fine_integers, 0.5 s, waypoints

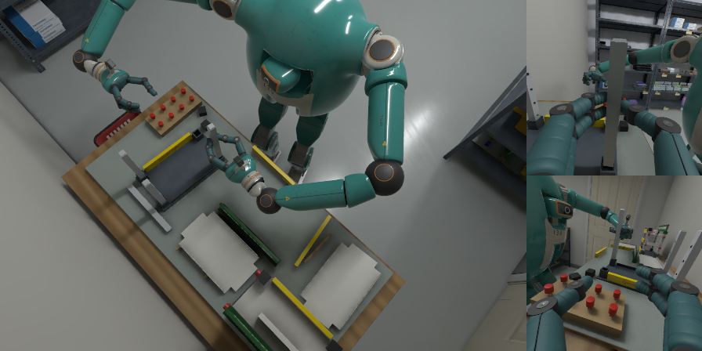R 368 -374 121, 11 99 -8, 97 -9 23, 60, tips 0 -39 145, 12 38 147, -12 38 147. L 407 -88 170, -38 -93 0, -93 38 3, 12, tips 0 14 143, 12 -15 145, -12 -15 146. Base. Camera 740 220 1092, -31 -14 -94, -45 89 1
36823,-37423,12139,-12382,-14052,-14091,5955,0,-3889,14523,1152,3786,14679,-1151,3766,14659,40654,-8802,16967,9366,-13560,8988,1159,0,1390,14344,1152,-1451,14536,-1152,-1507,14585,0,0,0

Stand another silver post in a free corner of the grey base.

36812,-37414,12153,-12381,-14053,-14094,5948,0,-3879,14508,1151,3851,14672,-1152,3765,14661,40677,-8785,15863,9367,-13585,9006,0,0,-610,13357,1152,326,13754,-1151,264,13861,14,-2,-1
